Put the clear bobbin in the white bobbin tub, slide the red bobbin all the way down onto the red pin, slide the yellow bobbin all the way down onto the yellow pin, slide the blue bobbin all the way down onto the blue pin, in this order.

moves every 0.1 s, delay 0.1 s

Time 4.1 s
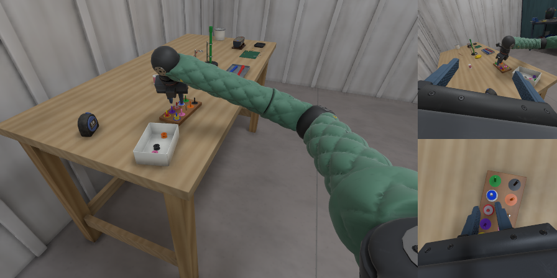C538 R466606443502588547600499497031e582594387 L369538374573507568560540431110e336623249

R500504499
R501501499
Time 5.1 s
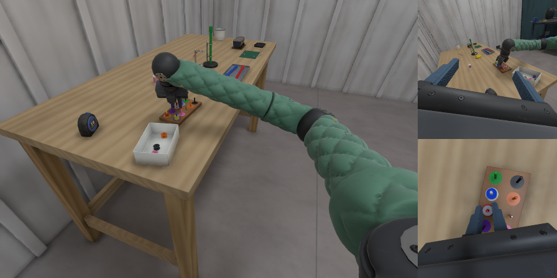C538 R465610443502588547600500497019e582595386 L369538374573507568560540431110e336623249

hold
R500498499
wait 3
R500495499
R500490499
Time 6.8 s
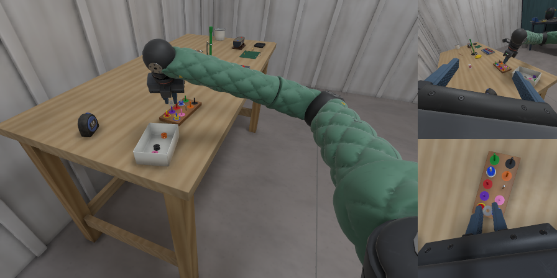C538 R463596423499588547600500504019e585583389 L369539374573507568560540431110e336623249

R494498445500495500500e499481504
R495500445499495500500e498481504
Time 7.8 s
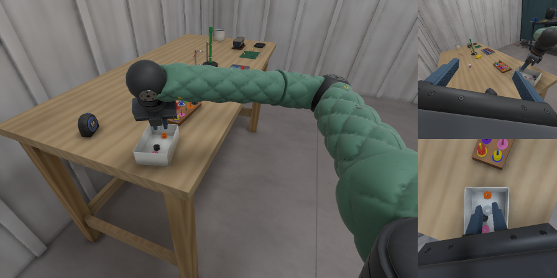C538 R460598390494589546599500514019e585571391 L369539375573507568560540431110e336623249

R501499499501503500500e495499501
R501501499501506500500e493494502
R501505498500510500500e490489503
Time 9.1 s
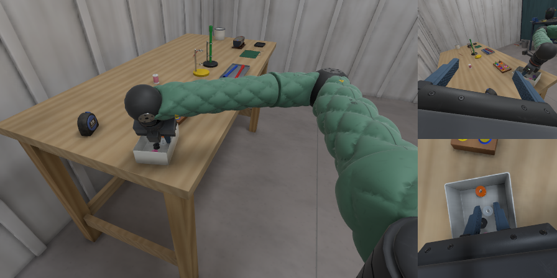C538 R461612389501588547600500497031e583567392 L369537375573507568560540431110e336623249

hold
hold
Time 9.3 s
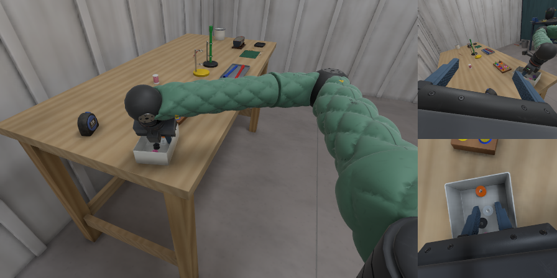C538 R461612389501588547600500497030e582567392 L369538375573507568560540431110e336623249

hold
R501492499
R501485499
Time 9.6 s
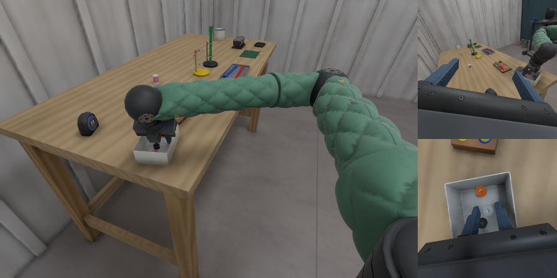C538 R461612389501588547600500497030e582567392 L369538375573507568560540431110e336623249

R501473499
R500466500
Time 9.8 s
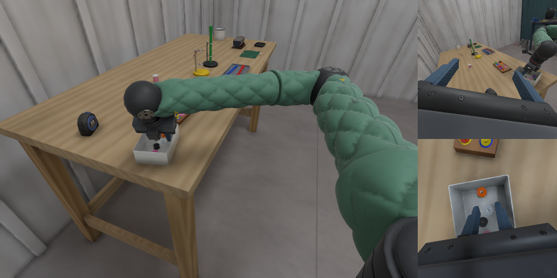C538 R461609389501588547600500497030e582566392 L369538375573507568560540431110e336623249

R500467502
R500475506499500500500
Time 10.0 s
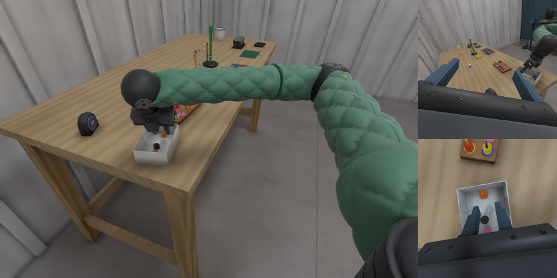C538 R460601389501588547600500497030e582563392 L369538375573507568560540431110e336623249

R500486517497499499500
R499493530495498500500e504497499
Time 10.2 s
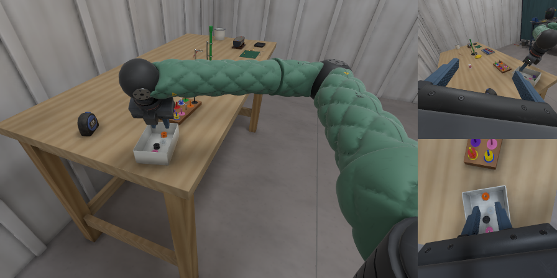C538 R460597391501589546600500497030e582561392 L369538375573507568560540431110e336623249

R498498543493497500500
R497499550491497500500
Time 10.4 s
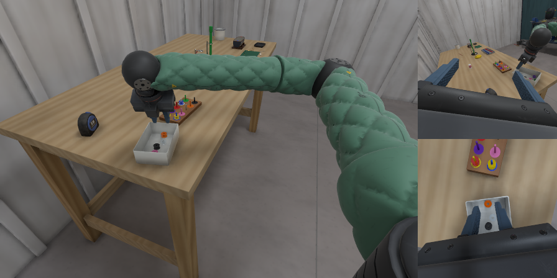C538 R460597398501591542600500499030e583561392 L369538375573507568560540431110e336623249

R497503553491497500500
R497504552491497501500
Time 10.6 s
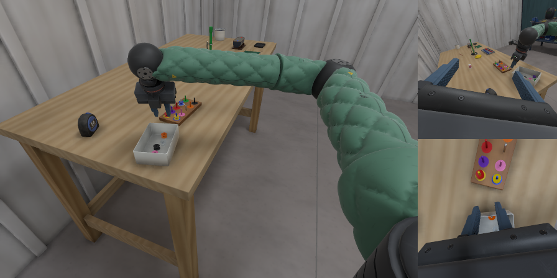C538 R459598409501593536600499501030e584561392 L369539375573507568560540431110e336623249

R498507545493497501500
R498508534495497500500
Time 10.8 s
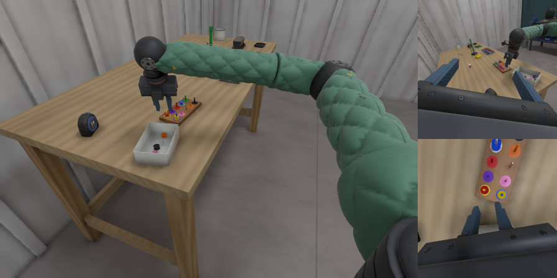C538 R458599420499595530600500503030e584562391 L369538375573507568560540431110e336623249

R499507520497498500500
R499504509
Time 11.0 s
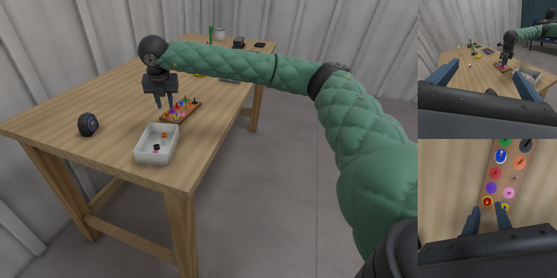C538 R458601426499596526600499505030e583563391 L369538374573507568560540431110e336623249

R500501502
hold
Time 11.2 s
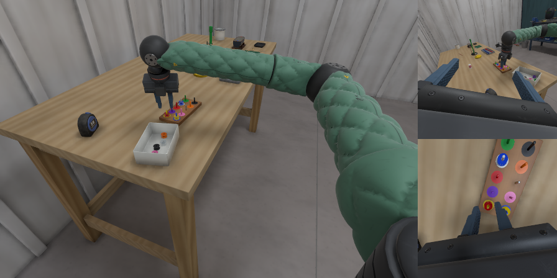C538 R458602427499597526600500505030e582563392 L369538374573507568560540431110e336623249

hold
R501499499
hold
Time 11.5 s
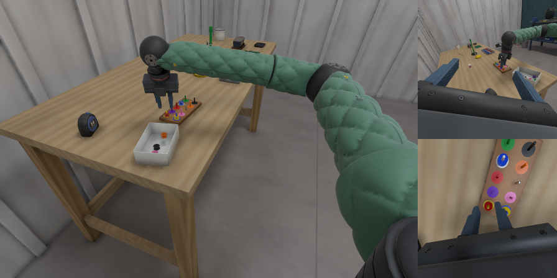C538 R458602427499597526600500505030e582563392 L369538374573507568560540431110e336623249

hold
R500502499
R500507499e495503501
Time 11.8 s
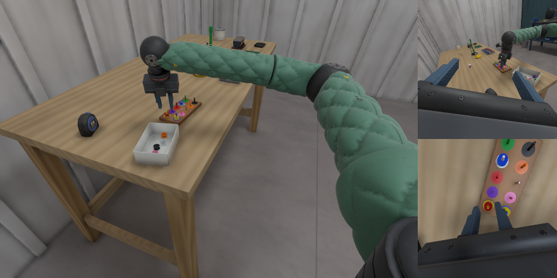C538 R458602427499597526600500505030e583563392 L369538374573507568560540431110e336623249

R500513499
R501517499
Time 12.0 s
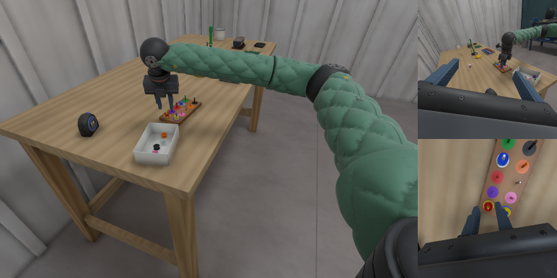C538 R458604427499597526600500505030e583564392 L369539374573507568560540431110e336623249

R500515499
R500510499
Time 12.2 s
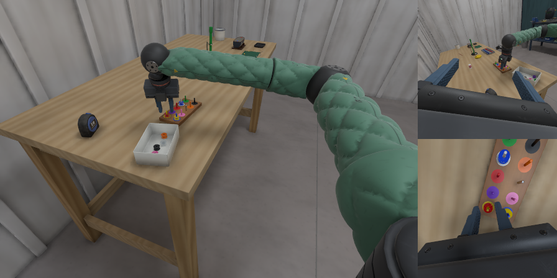C538 R458608427499597526600500505030e583565392 L369539374573507568560540431110e336623249

R500503499
hold
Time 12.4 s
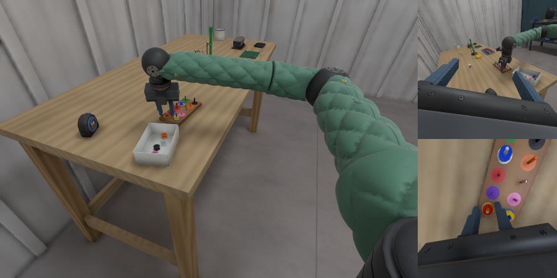C538 R458610427499597526600500505030e583566391 L369539374573507568560540431110e336623248

hold
R501498499500500500469
hold
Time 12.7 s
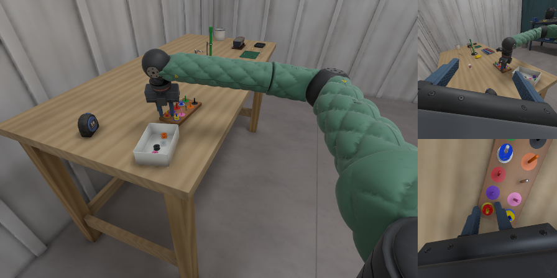C538 R458611427499597526600500505030e583567391 L369539374573507568560540431110e336623249

hold
R500499499
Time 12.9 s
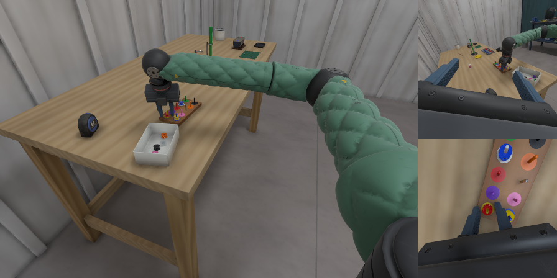C538 R458611427499597526600500505025e583567391 L369539374573507568560540431110e336623249

hold
hold
hold
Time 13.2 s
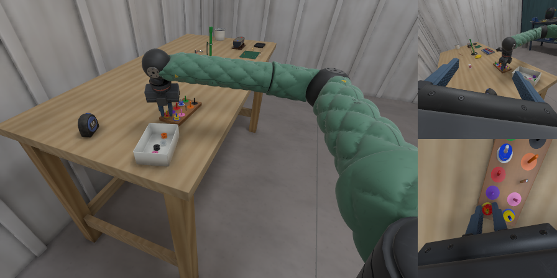C538 R458611427499597526600500505019e583567391 L369539374573507568560540431110e336623249

hold
R500495499
R500490499
R500482499
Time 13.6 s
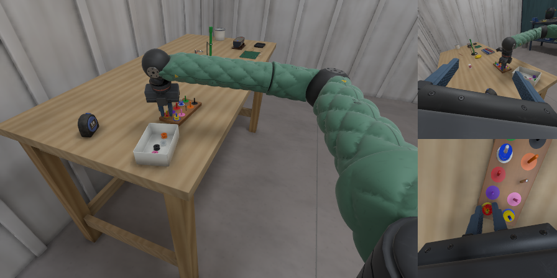C538 R458610427499597526600500505019e583567391 L369539374573507568560540431110e336623249

R501478500
R502480501
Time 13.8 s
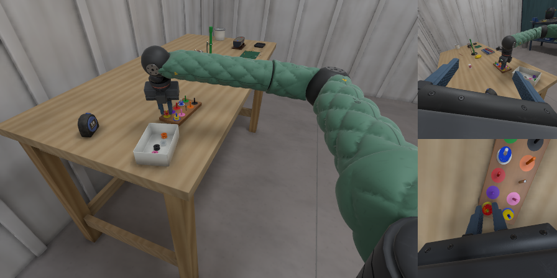C538 R458608427499597526600500505019e583565391 L369539374573507568560540431110e336623248

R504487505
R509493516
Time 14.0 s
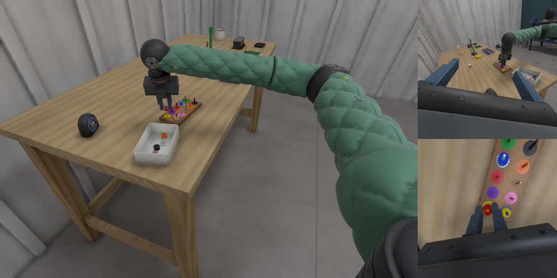C538 R458603428499597526600500505019e583564392 L369539374573507568560540431110e336623249

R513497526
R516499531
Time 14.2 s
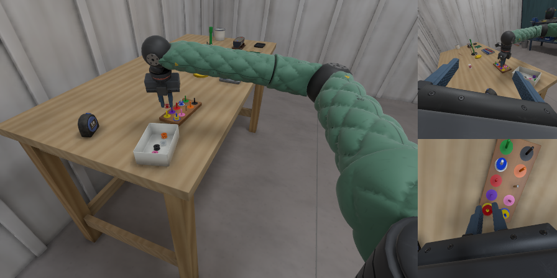C538 R459602431499597526600500505019e583563392 L369539374573507568560540431110e336623249

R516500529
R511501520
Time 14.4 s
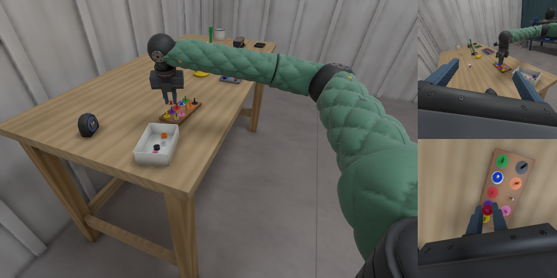C538 R462602437499597526600500505019e585563391 L369539374573507568560540431110e336623249

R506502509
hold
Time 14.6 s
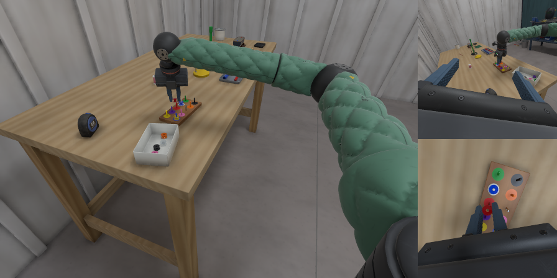C538 R465603442499597526600500505019e586563391 L369539374573507568560540431110e336623248

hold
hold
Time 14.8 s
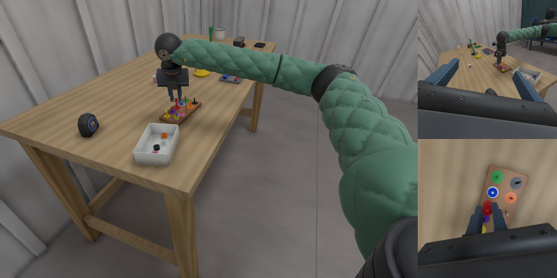C538 R465603443499597526600500505019e586564391 L369539374573507568560540431110e336623248

hold
R500498499504500501500
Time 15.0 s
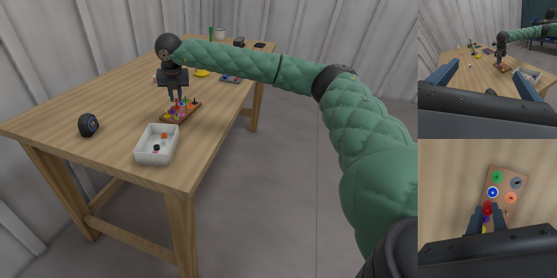C538 R465603443499597526600500505019e586564391 L369539374573507568560540431110e336623248

R500498500508500501500e500500500
R500498499510500502500
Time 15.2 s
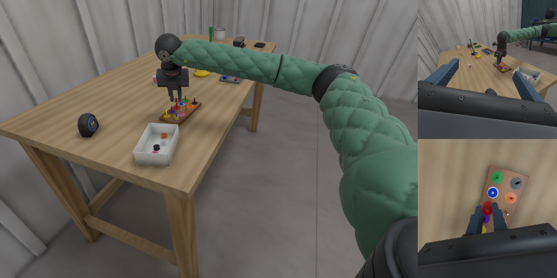C538 R465603443498596529600500505019e587564390 L369539374573507568560540431110e336623248

R500498499510500502500
R500498499
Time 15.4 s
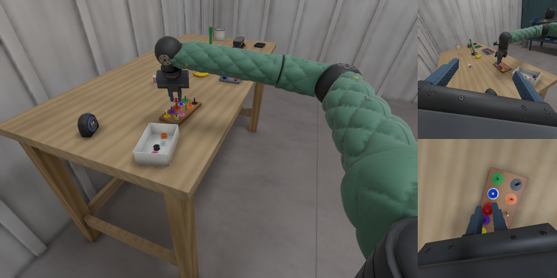C538 R465603443497593536600501505019e588563390 L369539374573507568560540431110e336623248

R500498499502500500500
hold
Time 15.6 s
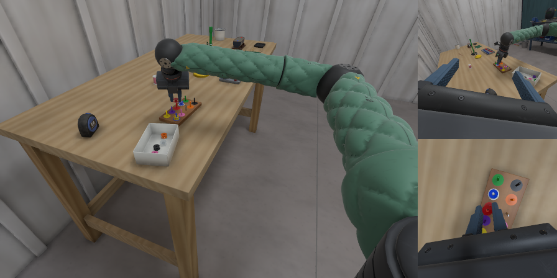C538 R465603443496592539600502505019e589563390 L369539374573507568560540431110e336623249

hold
R501500499
R501502499
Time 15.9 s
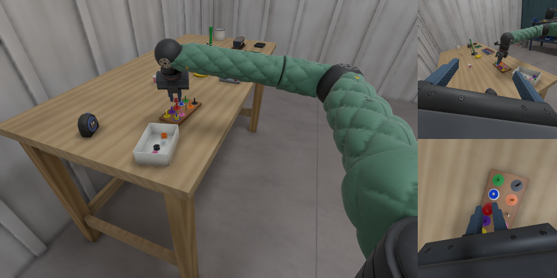C538 R465603443497592539600502505019e589563390 L369539374573507568560540431110e336623248

R501503499
R500503499
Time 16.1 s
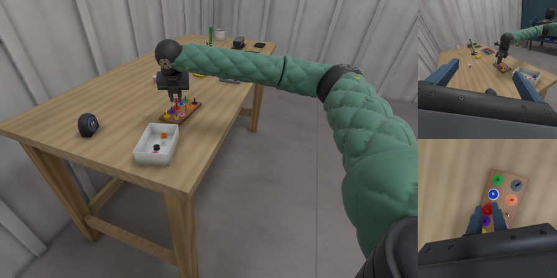C538 R465604443497592539600502505019e589564390 L369539374573507568560540431110e336623249

R500503499
R500504499
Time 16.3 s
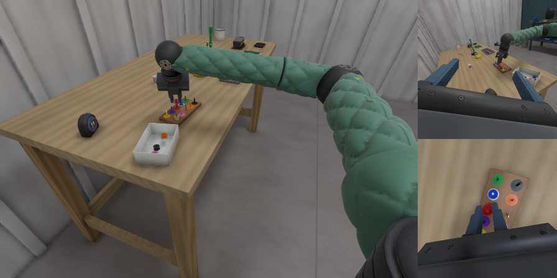C538 R465605443497592539600502505019e589564390 L369539374573507568560540431110e336623249

R500506499
R500508499
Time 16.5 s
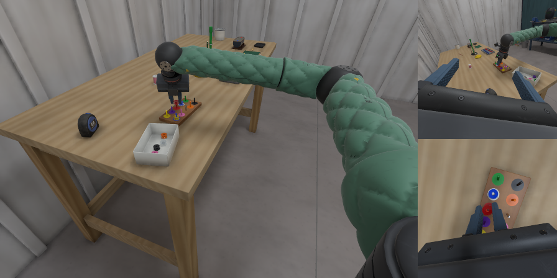C538 R465606443497592539600501505019e589564390 L369539374573507568560540431110e336623249

R500508499
R501507499
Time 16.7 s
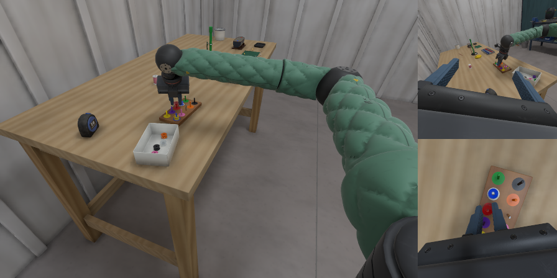C538 R465608443497592539600501505019e589565390 L369539374573507568560540431110e336623249

R501505499
R500503499
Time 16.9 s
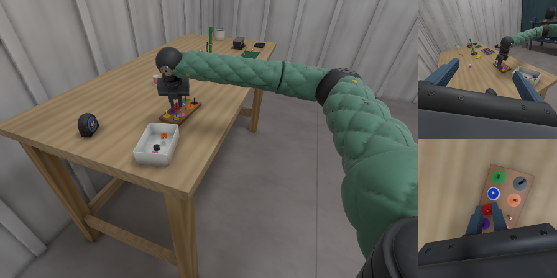C538 R465609443497592539600502505019e590566389 L369539374573507568560540431110e336623248

hold
hold
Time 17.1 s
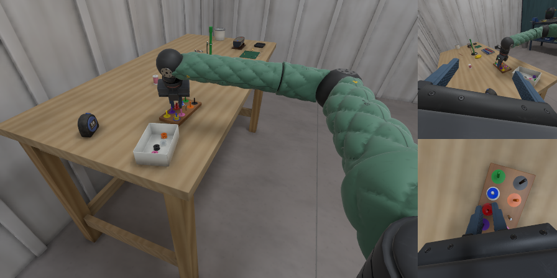C538 R465610443496592539600502505019e590567389 L369539374573507568560540431110e336623249

hold
R501499499500500500511
hold
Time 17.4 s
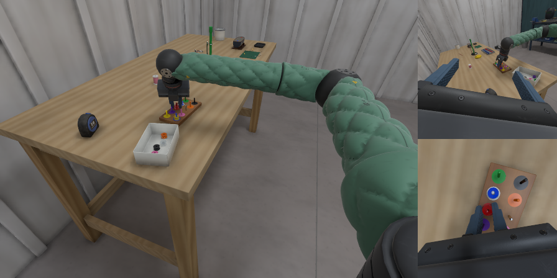C538 R465611443497592539600502505019e590567390 L369539374573507568560540431110e336623249

hold
hold
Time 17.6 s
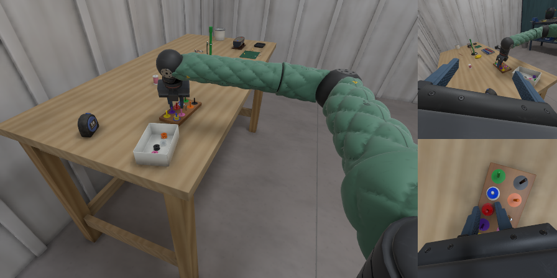C538 R465611443497592539600502505030e590567389 L369539374573507568560540431110e336623249

R500496499
R500491499
R500485499
